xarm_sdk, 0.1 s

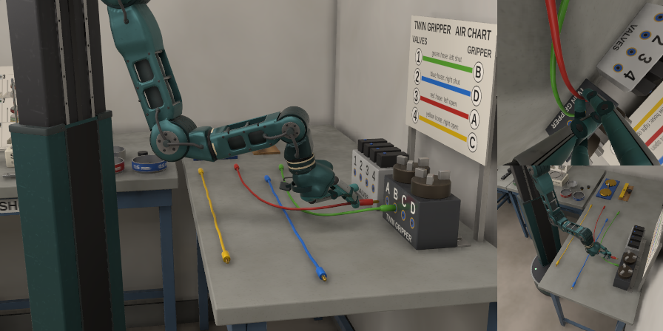R 523 183 53, 53 61 -59, 38 44 81, 20, tips 0 35 135, 12 7 160, -6 3 157. Base. Camera 909 -1158 526, -41 87 -27, 90 43 -1
arm.set_servo_cartesian([523.0, 182.8, 53.3, 125.9, 0.1, 139.0])
arm.set_gripper_position(118)
arm.move_thumb(0.0, 35.3, 134.9)
arm.move_index(11.8, 6.8, 160.3)
arm.move_middle(-5.8, 3.4, 156.8)
base.move(0.0, 0.0, 0.0)

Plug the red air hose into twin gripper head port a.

arm.set_servo_cartesian([530.2, 188.1, 53.3, 124.8, 0.7, 139.0])
arm.set_gripper_position(32)
arm.move_thumb(0.0, 35.6, 135.3)
arm.move_index(3.6, 2.7, 157.2)
arm.move_middle(6.4, -3.5, 149.9)
